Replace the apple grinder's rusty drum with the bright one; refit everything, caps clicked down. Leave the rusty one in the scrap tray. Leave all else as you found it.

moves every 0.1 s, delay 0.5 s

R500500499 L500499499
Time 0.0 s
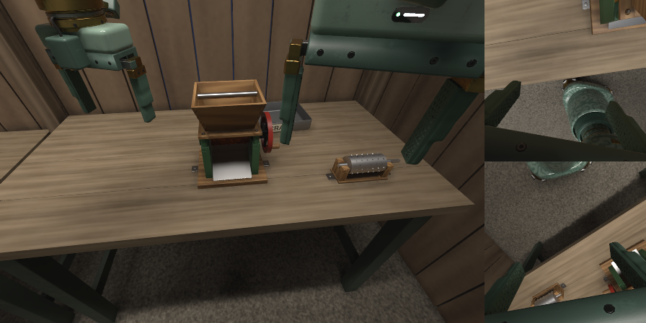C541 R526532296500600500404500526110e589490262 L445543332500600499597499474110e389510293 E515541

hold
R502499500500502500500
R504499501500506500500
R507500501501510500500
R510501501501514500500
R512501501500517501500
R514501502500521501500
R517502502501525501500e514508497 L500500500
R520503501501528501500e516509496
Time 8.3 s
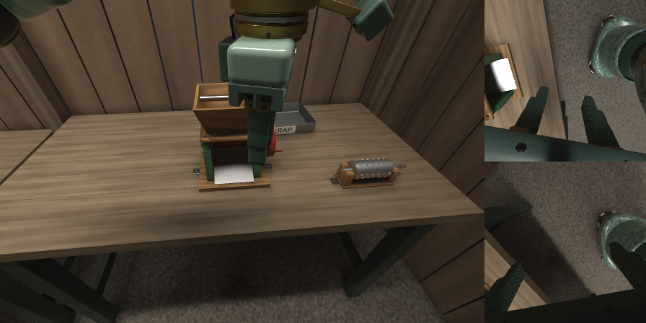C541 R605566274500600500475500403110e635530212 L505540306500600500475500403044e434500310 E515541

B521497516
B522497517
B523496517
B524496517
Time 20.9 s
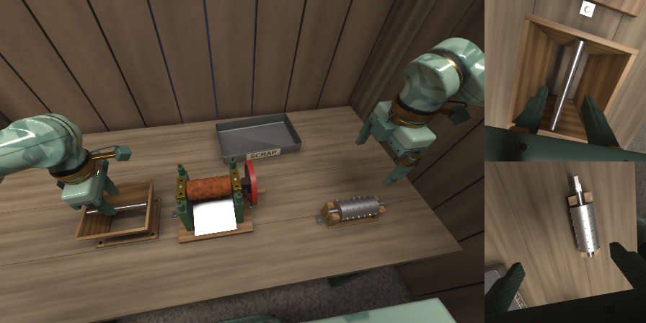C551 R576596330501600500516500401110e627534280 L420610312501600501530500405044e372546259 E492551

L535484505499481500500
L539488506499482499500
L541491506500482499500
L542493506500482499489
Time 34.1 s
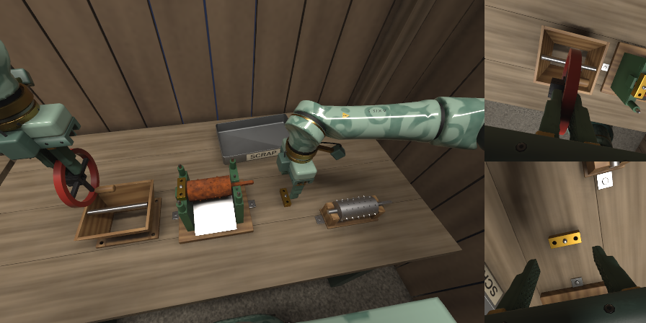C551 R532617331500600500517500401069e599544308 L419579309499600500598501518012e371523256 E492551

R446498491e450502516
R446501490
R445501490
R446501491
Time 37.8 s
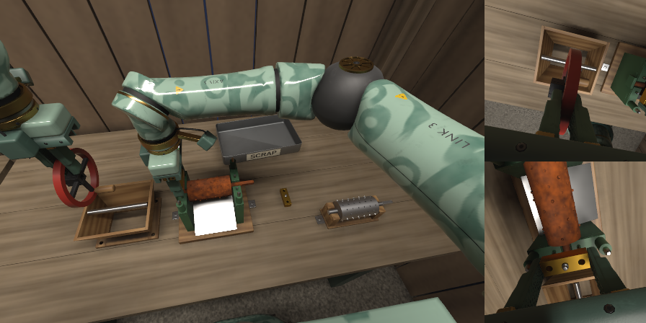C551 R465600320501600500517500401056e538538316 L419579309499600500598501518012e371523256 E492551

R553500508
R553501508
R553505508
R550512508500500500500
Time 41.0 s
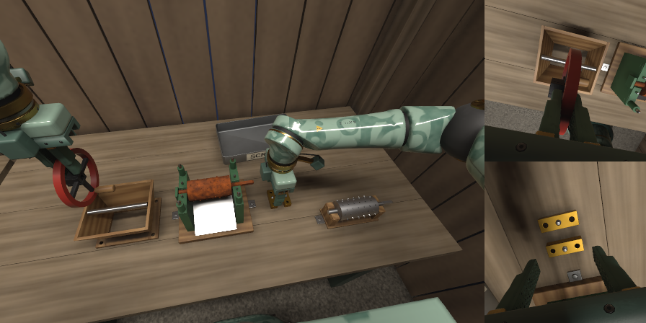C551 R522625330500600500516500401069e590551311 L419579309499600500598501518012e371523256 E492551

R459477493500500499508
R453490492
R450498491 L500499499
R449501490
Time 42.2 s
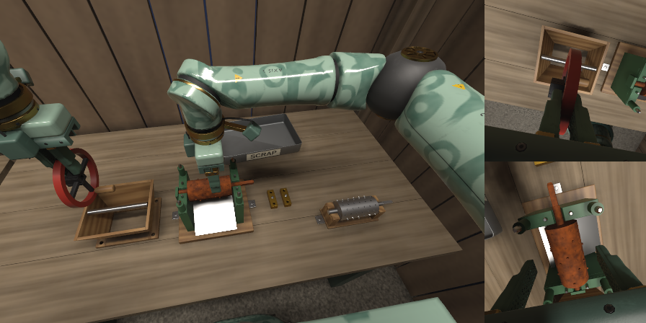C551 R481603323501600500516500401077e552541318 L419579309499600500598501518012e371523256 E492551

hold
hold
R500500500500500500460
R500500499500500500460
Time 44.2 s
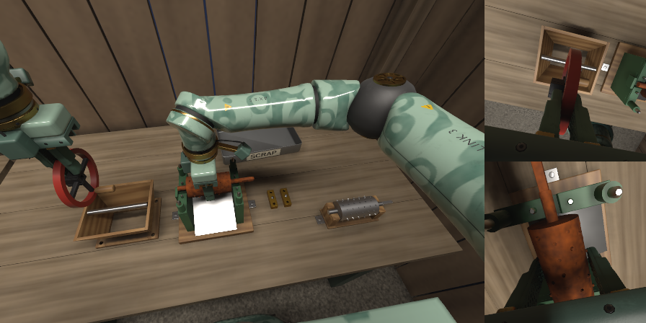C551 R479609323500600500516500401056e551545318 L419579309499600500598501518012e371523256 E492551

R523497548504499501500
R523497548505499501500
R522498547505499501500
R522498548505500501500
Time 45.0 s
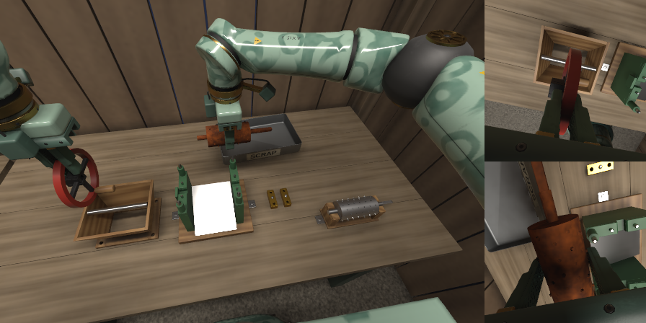C551 R493594353498600509518509402056e560534319 L419579309499600500598501518012e371523256 E492551

R515534528507499501500
R509541515506499501500
R504537505505500501500
R501526499503500500500
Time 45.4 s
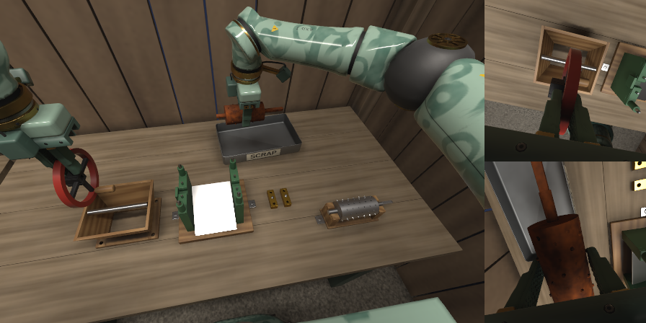C551 R503597374496599516519516403056e560537319 L419579309499600500598501518012e371523256 E492551

R500513497
R499503498501500500500
hold
hold
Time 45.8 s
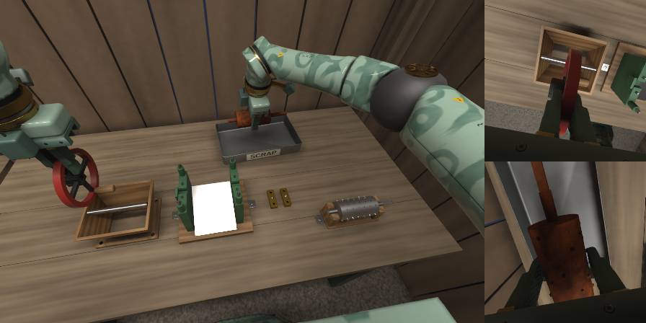C551 R508613383495597524520525405056e560547318 L419579309499600500598501518012e371523256 E492551

hold
hold
R500497499
R500496498
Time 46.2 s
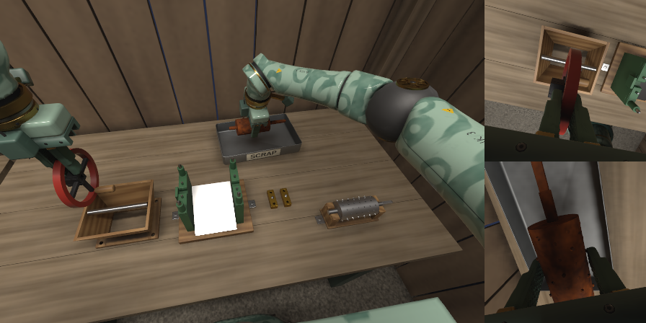C551 R508617383495597525520526406056e560549318 L419579309499600500598501518012e371523256 E492551

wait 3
R501506501
R502516504
R502528508
R502535510
R500532509
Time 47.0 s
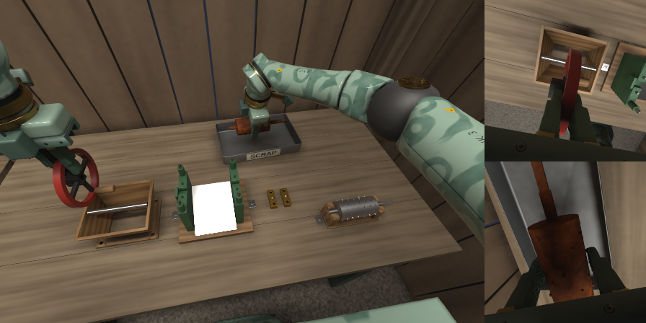C551 R508617382495597525520526406056e560549318 L419579309499600500598501518012e371523256 E492551

R499523507
R499516503
R500511500
R500505499
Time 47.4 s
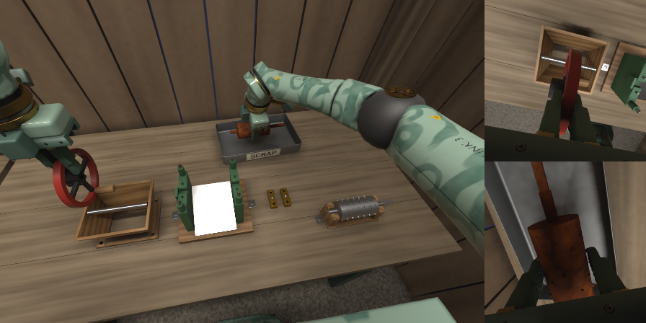C551 R508627385495597525520525405056e552556316 L419579309499600500598501518012e371523256 E492551

hold
hold
R500501500500500501517
hold
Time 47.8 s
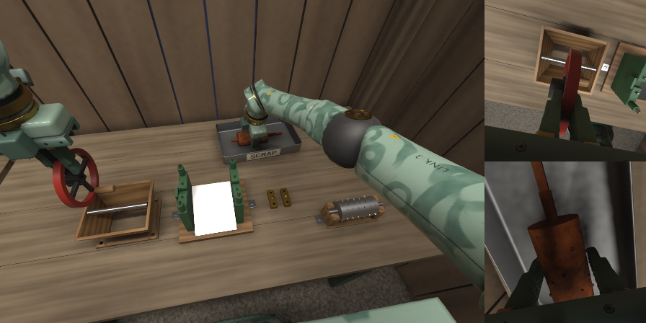C551 R508638388495597525520526406056e542561312 L419579309499600500598501518012e371523256 E492551

R500501499500500500500
hold
R500497499
R501487497
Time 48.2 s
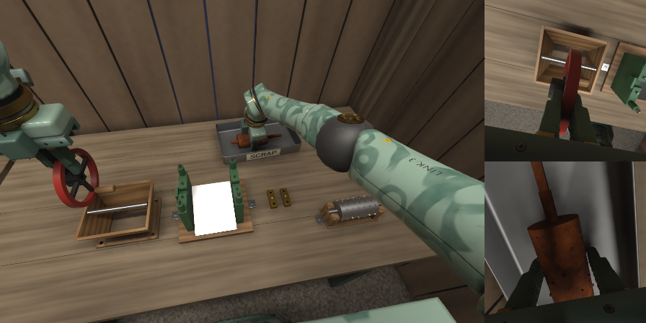C551 R508638388495597525520526406056e541562312 L419579309499600500598501518012e371523256 E492551

R502476494
R503465492499500500500
R504458490498500500500
R510455485497501499500
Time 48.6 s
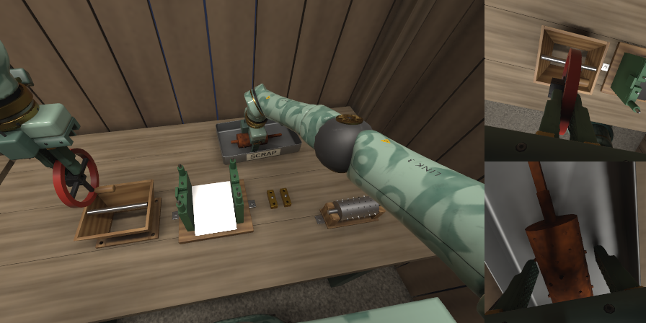C551 R508639388495597525520526406073e542562312 L419579309499600500598501518012e371523256 E492551

R518456479496501499505
R529470471495500500500
R538484464495500500500
R542494461495501499500
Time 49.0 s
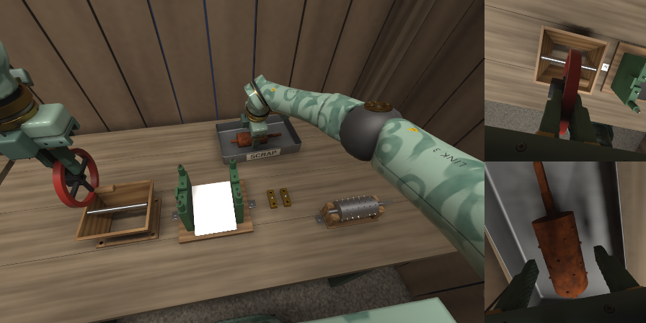C551 R509627385495597525520526405073e556554317 L419579309499600500598501518012e371523256 E492551

R542500461495501499500
R542502462495501499500e546493481
R543502461495500499500
R543501461496500499500
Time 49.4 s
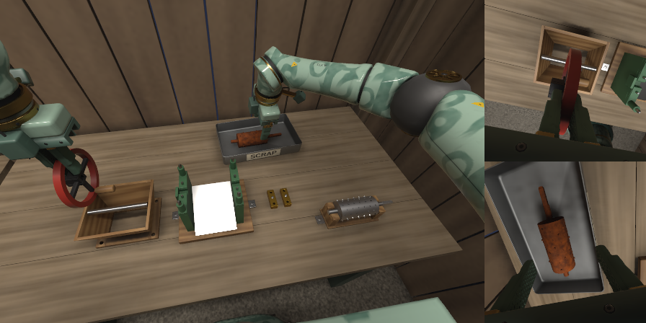C551 R518612375496598520519521404078e578545316 L419579309499600500598501518012e371523256 E492551

R543502461496501499500
R543502462495501499500
R543503461495501499500
R543503461495500499500
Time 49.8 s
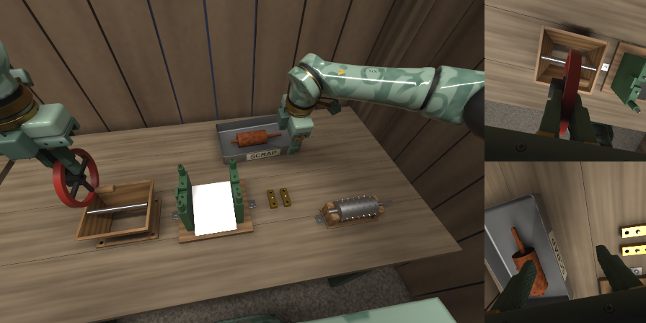C551 R537612358497599514518515403078e599542308 L419579309499600500598501518012e371523256 E492551

R543502462496500499500
R543502461496501499500
R541502463496501499500
R533502470496500499500
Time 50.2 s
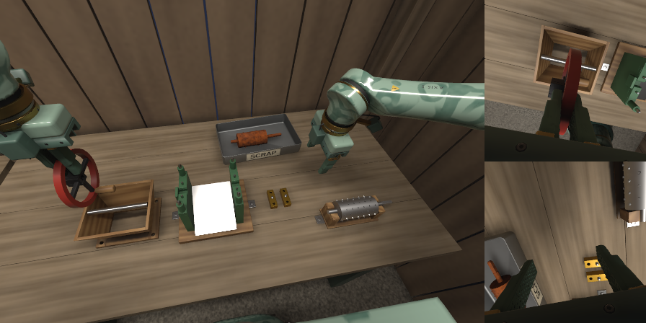C551 R556613342498600509518509402078e616541294 L419579309499600500598501518012e371523256 E492551

R524501478497500500500
R513501488
R504500496
hold
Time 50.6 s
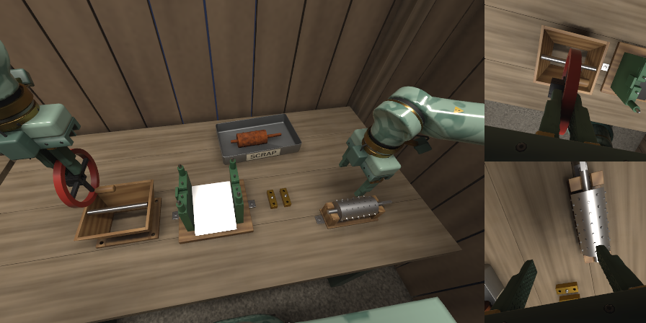C551 R574614325499600503517503402078e629540276 L419579309499600500598501518012e371523256 E492551

hold
hold
R493510502497500499500
R486521504493500498500
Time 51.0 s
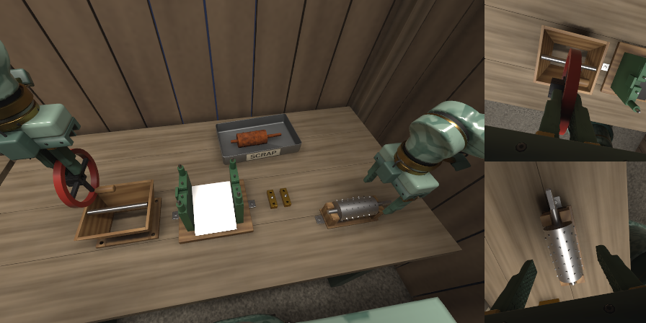C551 R583614317499600500517501401078e633539268 L419579309499600500598501518012e371523256 E492551

R485534503493500498500
R488543501494500499500e484513528
R493537499
R498524498
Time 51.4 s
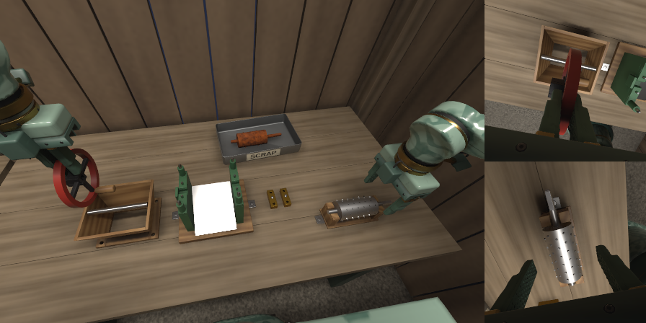C551 R581616318500600498517498401078e632540271 L419579309499600500598501518012e371523257 E492551

R500512498
hold
hold
R501499500500500500460
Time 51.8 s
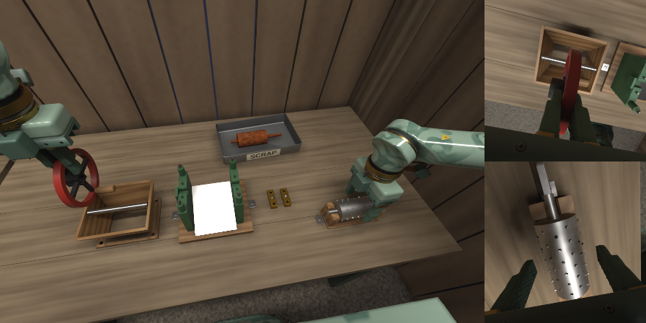C551 R576632318502599489517489402078e625545282 L419579309499600500598501518012e371523256 E492551

R501499500500500500460
R500500499500500500460
R500500500500500500490
R500498500500500500490
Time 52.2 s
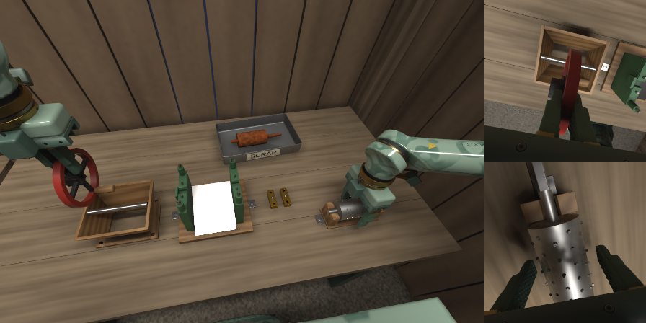C551 R576635318502599490517489402078e625546283 L419579309499600500598501518012e371523256 E492551

R500491500500500500490
R500481500
R499469500502500500500
R499457500503500500500
R496450500504500500500
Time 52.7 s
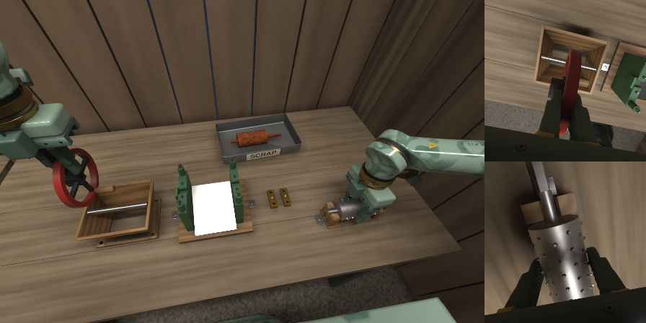C551 R577635318502599489517489402056e625546283 L419579309499600500598501518012e371523256 E492551

R492449500505500500500
R483452501505500501500
R473456502505500501500
R463464502e484488526
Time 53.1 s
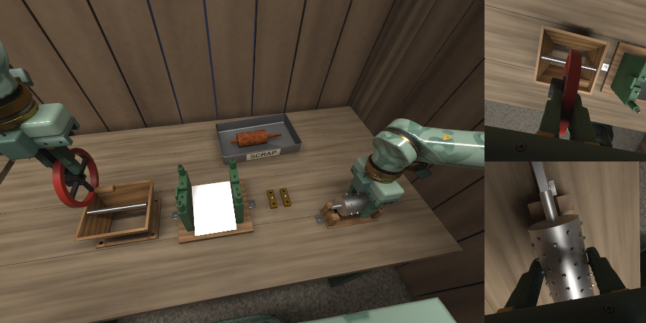C551 R576622318502600492517492402056e627542279 L419579309499600500598501518012e371523256 E492551

R456473502e476488536
R451483502
R449491502
R448496501
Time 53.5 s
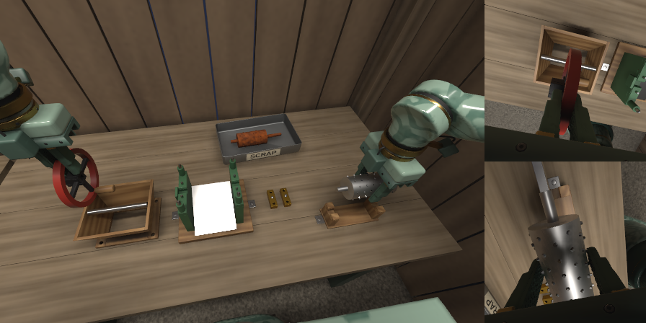C551 R569602319501600500517499401056e628537279 L419579309499600500598501518012e371523256 E492551

R448498501
R447498502
R447498502
R447498502
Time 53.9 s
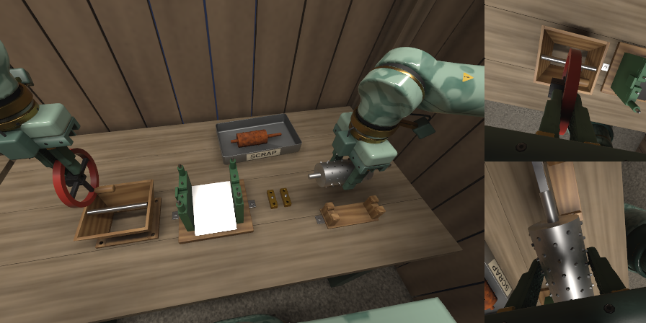C551 R548594320501600500517500401056e615534295 L419579309499600500598501518012e371523256 E492551

R448498502
R447498502e448499517
R447498502e447499513
R447498502e448500508
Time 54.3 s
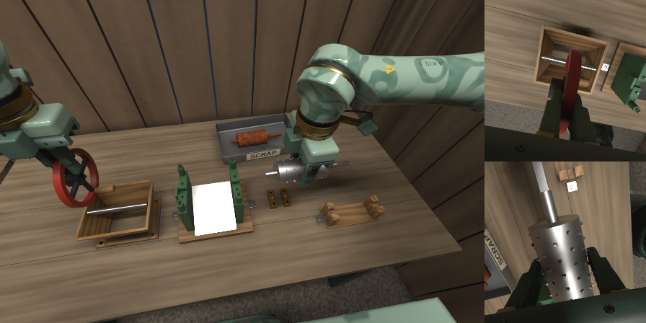C551 R525594320501600500517500401056e595535310 L419579309499600500598501518012e371523256 E492551

R449500502500500501500e450502504
R455510501e456508501
R464520501e464514499
R479524501e479516498
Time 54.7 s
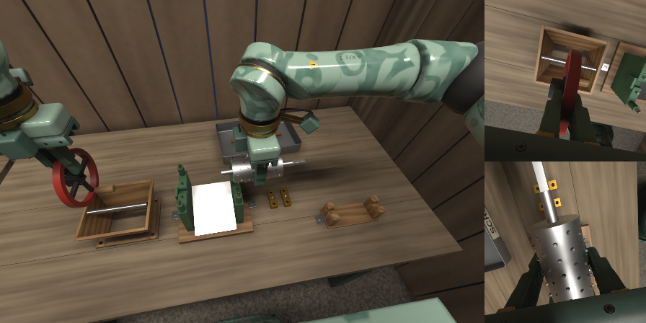C551 R501594321502600500517500401056e572535318 L419578309499600500598501518012e371523256 E492551

R493522501
R500513500
hold
hold
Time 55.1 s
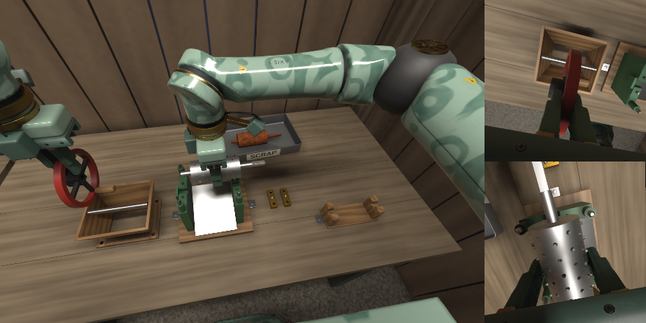C551 R482599322502600500517500401056e553539318 L419579309499600500598501518012e371523256 E492551

R500498500
R500499500
R501504500
R501510500
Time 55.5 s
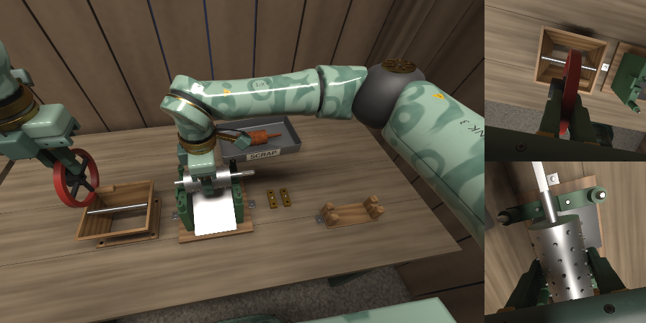C551 R479606322501600500517500401056e551543318 L419579309499600500598501518012e371523256 E492551

R500514500
R500515499
R500512499
R501509499
R500507499
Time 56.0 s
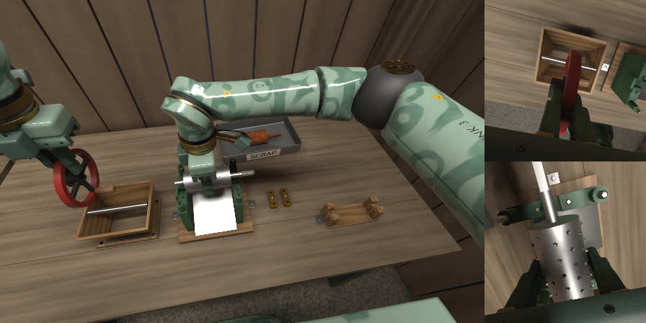C551 R480608323501600500517500401056e551545318 L419579309499600500598501518012e371523256 E492551

R500506499
hold
hold
R501501500500500500517
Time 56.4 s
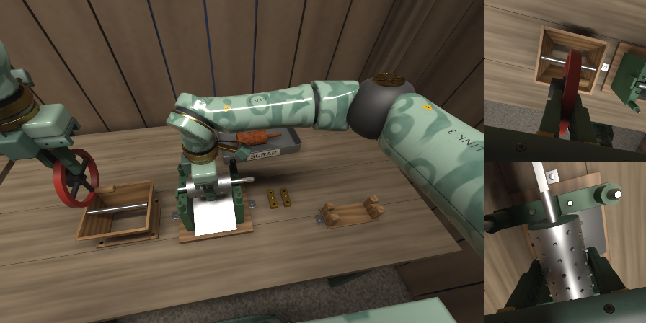C551 R480614323501600500517500401056e550549317 L419579309499600500598501518012e371523256 E492551

hold
hold
hold
R500498499
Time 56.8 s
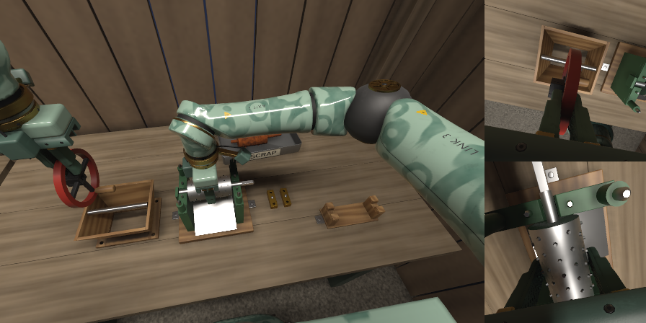C551 R480617322501600500517500401056e550550317 L419579309499600500598501518012e371523256 E492551

R500490499
R500479499
R501466500
R503457500
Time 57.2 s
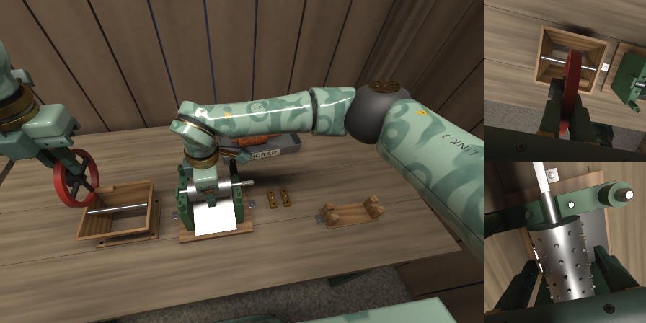C551 R480617323501600500517500401073e550550317 L419579309499600500598501518012e371523256 E492551

R514464502
R528477504500500500497
R540490506
R547497508
